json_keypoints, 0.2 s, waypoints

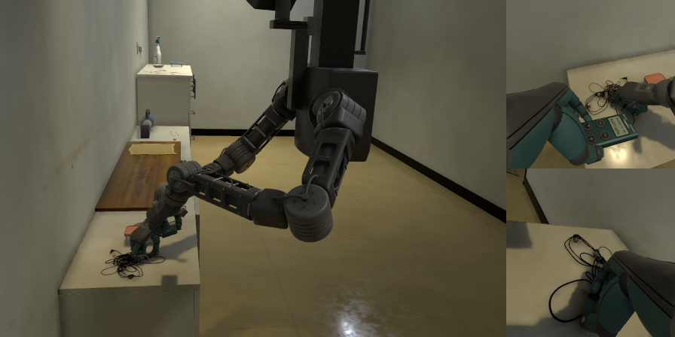R 569 11 -4, -1 1 -100, 80 60 0, 5, tips 18 32 107, 18 62 107, 6 44 74, -10 40 67. L 490 155 165, -28 -46 -84, -94 -2 33, 25, tips 14 -20 124, 14 -74 125, 6 -45 62, -10 -43 56. Base. Camera 452 1412 715, -15 -95 -28, -99 15 4
{"right": {"points": [569.5, 9.9, 116.1, 558.4, 3.1, -3.9, 578.7, 18.4, -3.9], "thumb": [17.7, 32.3, 106.6], "index": [17.9, 61.5, 107.4], "middle": [6.1, 44.0, 74.2], "ring": [-9.8, 40.3, 66.6]}, "left": {"points": [524.0, 210.2, 265.6, 469.1, 154.1, 172.0, 511.8, 155.1, 157.3], "thumb": [14.0, -19.7, 124.1], "index": [14.1, -74.4, 125.1], "middle": [6.4, -45.2, 62.3], "ring": [-10.0, -43.3, 55.7]}, "base": [0.0, 0.0, 0.000]}

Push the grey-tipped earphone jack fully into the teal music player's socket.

{"right": {"points": [569.1, 9.9, 115.5, 557.6, 2.8, -4.5, 578.2, 18.2, -4.6], "thumb": [17.2, 32.3, 106.5], "index": [17.7, 62.1, 108.0], "middle": [6.0, 43.1, 74.8], "ring": [-9.9, 40.2, 66.4]}, "left": {"points": [522.7, 209.9, 266.3, 475.7, 153.9, 169.9, 504.3, 154.6, 160.3], "thumb": [15.8, -44.7, 117.3], "index": [18.0, -48.5, 118.3], "middle": [6.4, -44.9, 63.1], "ring": [-10.0, -43.1, 55.4]}, "base": [0.0, 0.3, 0.000]}
